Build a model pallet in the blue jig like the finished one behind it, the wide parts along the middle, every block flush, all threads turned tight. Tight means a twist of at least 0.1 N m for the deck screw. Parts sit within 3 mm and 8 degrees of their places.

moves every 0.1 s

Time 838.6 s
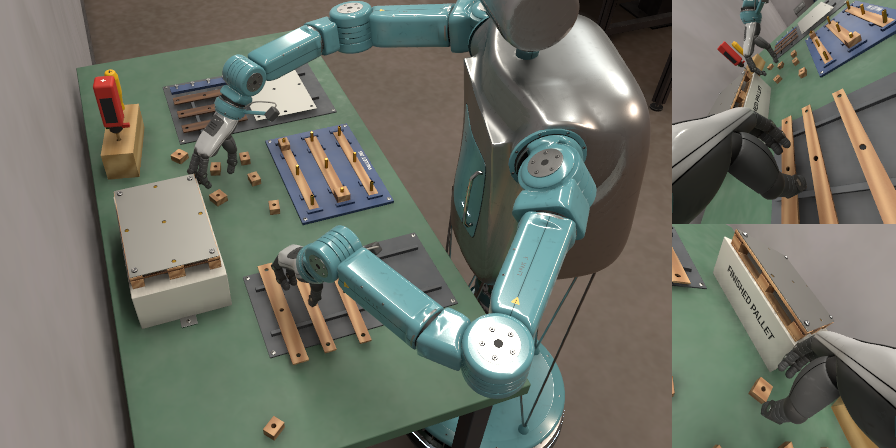C544 R434737532500600500427500432047t515515625i521578625m504578625e506685595 L482737452500600501568501427045t515483624i521423625m504423625e551691386

hold
hold
hold
hold
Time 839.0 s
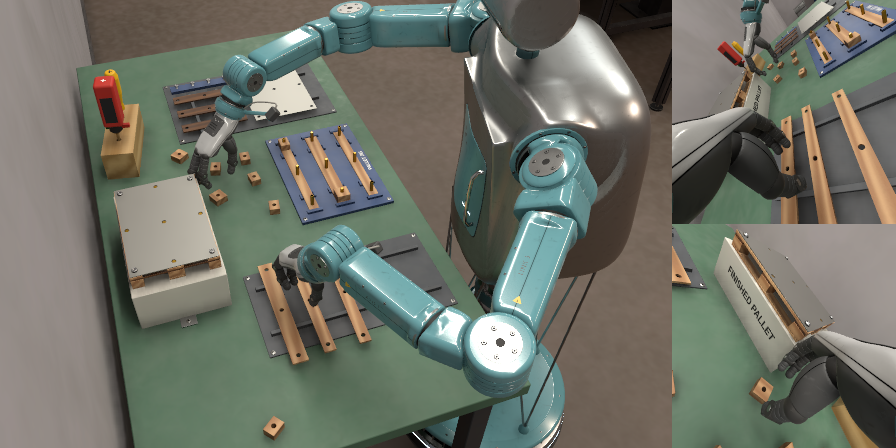C544 R435737532500600500427500432047t515515625i521578625m504578625e507685596 L482737453500600501568501427045t515483624i521423625m504423625e551691386

hold
R500501500 L500500498t500498500i500501500
R499504499 L498499487500499500500t500497500
R498508497500499500500 L496498474500498500500t500493499i500504499m500502500
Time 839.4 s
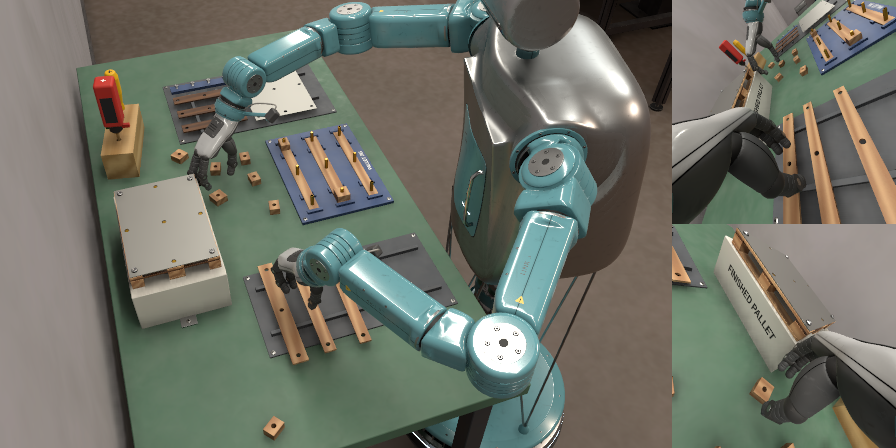C544 R434738532500600500427500432047t515515625i521578625m504578625e506686595 L482737449500600501569501427042t516480624i521424625m504423625e552691386

R497510496 L493498462500496500500t500499500i500501500m500500501
R496511496500499500500 L492499453500495500500t500495500i500503500m500502500
R497511495 L491500447500493500500t499503500i500500501
R497510495 L491501444500492500500
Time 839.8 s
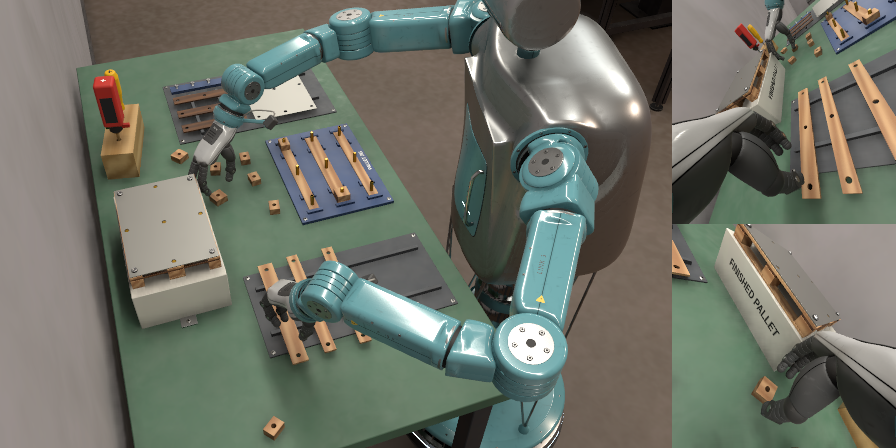C544 R433742532499600499427499431046t515515625i522575625m503577625e506688593 L478736429500600501574501433038t515478624i521426626m504425625e559687382

R498510495m501501501 L490501444499492500500i500499500
R498509496501499499500i499504501m502501501 L490502444499492499500
R498507496i499506501 L489504445500493500500
Ri499506500 L490507449500493500500
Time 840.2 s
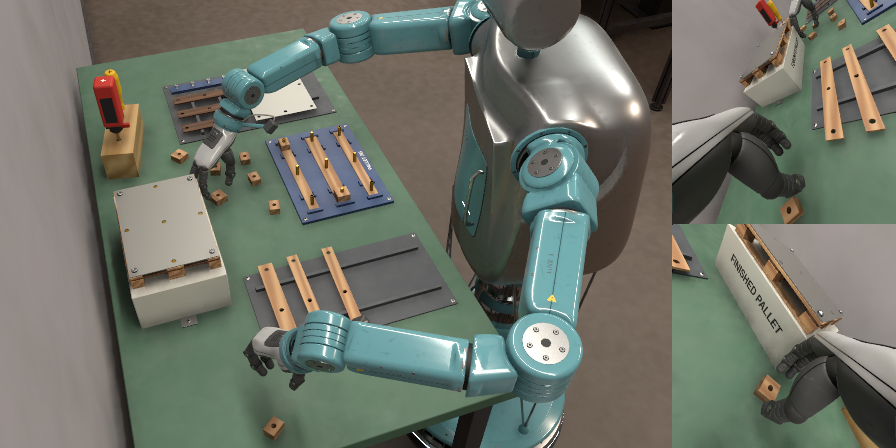C544 R433744531498600499428498431046t515515625i522575626m503577626e507689592 L474737406500600501581501442041t515481624i521426625m504425625e563685381

Rm502501500 L492511457499495500500
Ri498506499 L493514465499496500500
Ri498508500m503501500 L495518478
Ri498508499m503501499 L497518489
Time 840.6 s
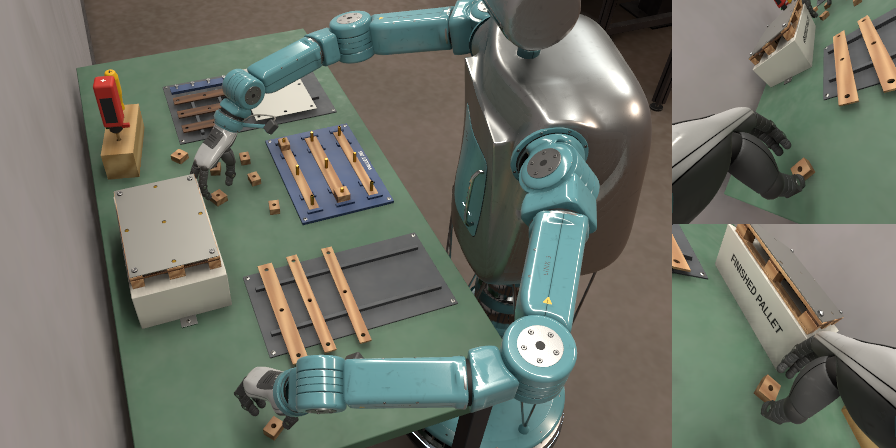C544 R433745531498600499428498431046t515515625i522575626m503578626e507690593 L472743394500600500584500446041t515481624i521426625m504425625e562687381

Ri498509499 L498513496
Ri498509499 L498505498500499500500
hold
Ri498510500m503500500 L499501499
hold
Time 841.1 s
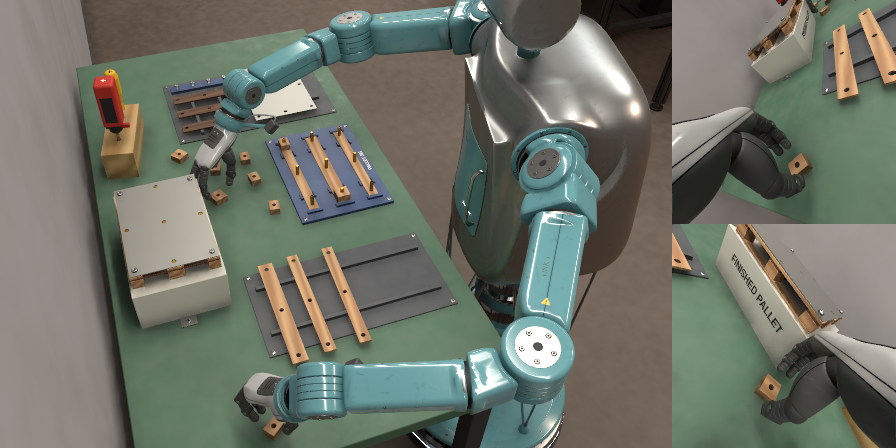C544 R433745532498600499428498431047t515515625i522577626m503578625e507690593 L472745393499600500584500446041t515481624i521426625m504425625e561688382

Ri497510499m504500500
L498502499
Rm504499500 L497503498
Ri497510499
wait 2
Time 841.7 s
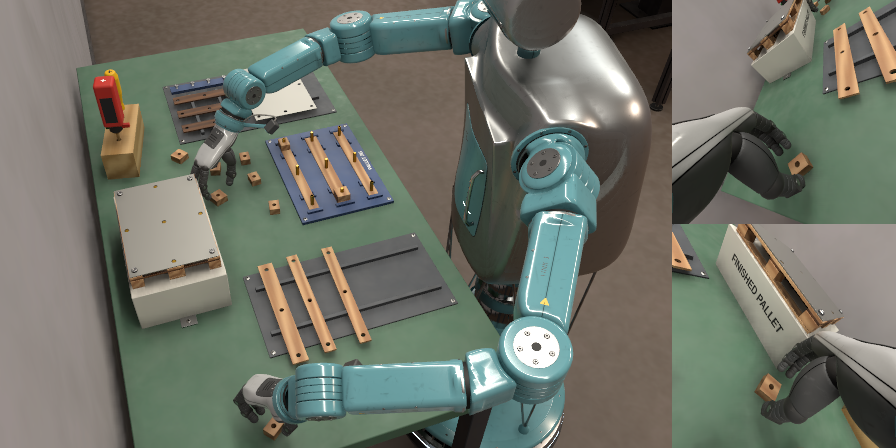C544 R433745532498600499428498431047t515515625i522577625m504578625e507690593 L472745393499600500584500446041t515481624i521426625m504425625e561688382

R497510492503500497500t500506499i499498500m501495500 L499509501500501499500t500495500i500505500m500505500e498498500
R496517489503500496500i499496500 L499516502e497501501
R497519490t500505500i499496500m500496500 L498515500i500505500m500505500
R498511491503500497500t500503500i500496500m501496500 L499509499t500497500i500505500m500505500
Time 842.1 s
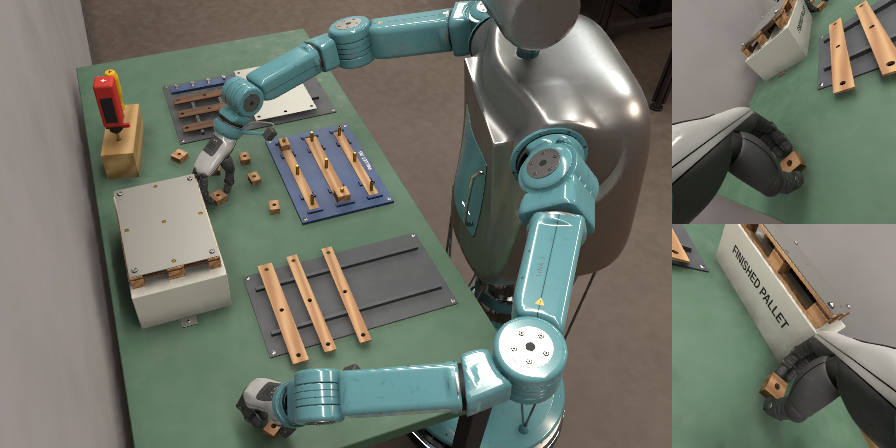C544 R432749531499600499427499431033t515521624i521567625m503571625e506692590 L472750394500600500584500446031t515476624i521431625m504431625e560689382

Rt500503501i500497501m501496501 Lt500497500i500505500m500505500
Rt500504500i500497500m501496500 L499502499i500505500m500505500
Rt500499500i500502500m501496500 Lt500497500i500505500m500505500
Rm501495500 Lt500497500i500505500m500505500
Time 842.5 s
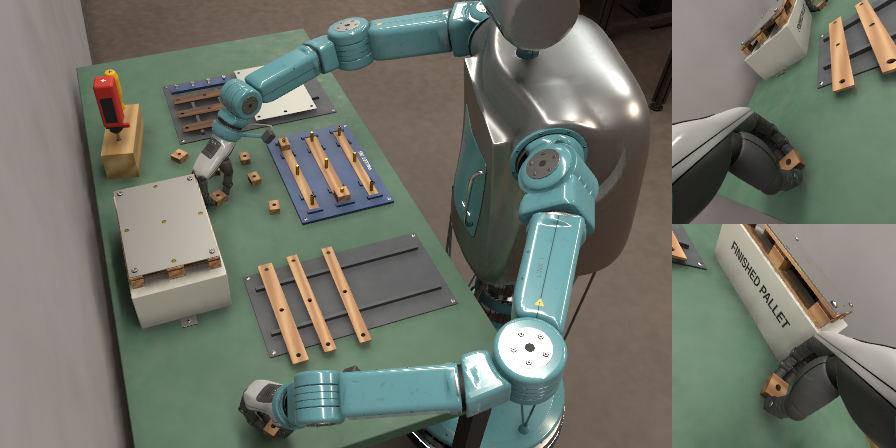C544 R432750530500600500427500432028t515521625i521563625m503566625e506692589 L472750393500600500584500446022t515473624i521437626m504437625e560689382

Lt500497500i500506500m500505500
Ri500503501m501495500 L500500499t500501500i500501500m500505500
R500498496t501503500i500502501m501500500 L500497499t500496499i500503499m500500499
R501494496t501508499i500499500m501499499 L500493501t501490498i499505498m500501499
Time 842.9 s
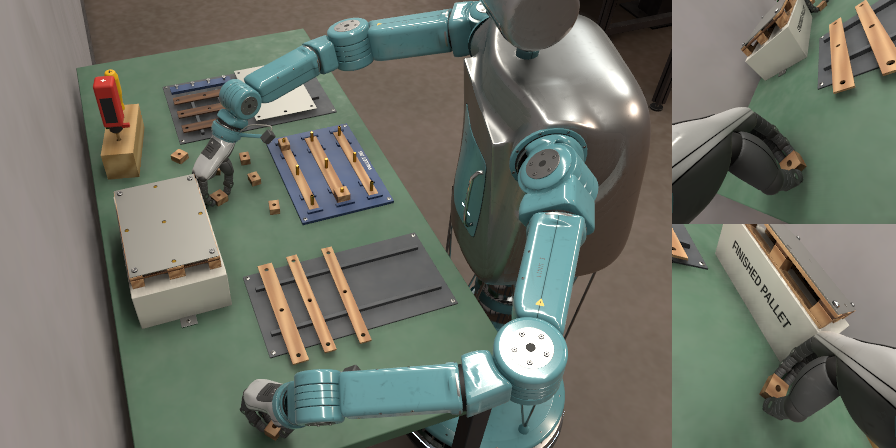C544 R432750530501600501427502432027t515521625i521563625m503562625e506692588 L472749393500600500584500446020t515474624i521440626m504439625e560689382

R503488498t501513498i499495498m501498499 L500487510500499500500t501485496i499508497m500502498
R506482502501500500500t500514497i499493497m501497498 L502481521500497500500
R512481508500501500500m501496498 L504481537500494500500i500509497m500505498
R517483514500503500500t500513497i500492498m501495498 L505484550500492500500
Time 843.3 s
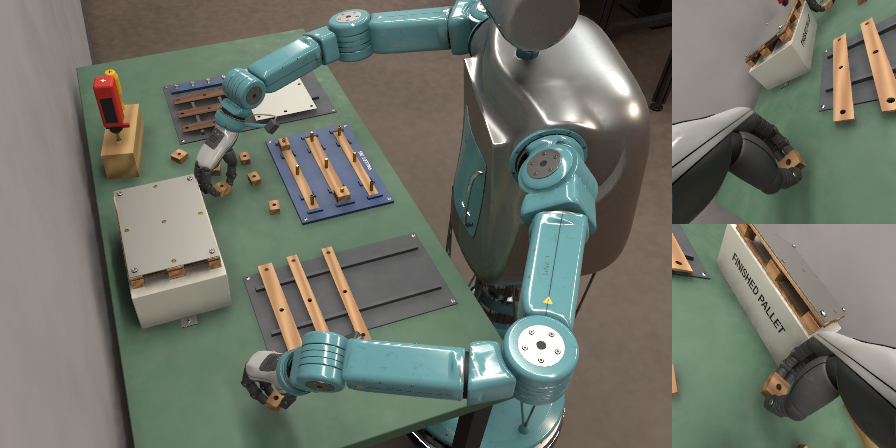C544 R436743532502600501426502433024t515523624i521563624m504563625e506689593 L473742405500600499587499451018t515471624i521440625m504439625e562686381

R521486521501504500500 L505488559501490500500
R524488525501505500500e513489537 L505490562501489500500
R526490526500506500500 L505493564501487500500
R526490526500507500500 L505494564501486500500
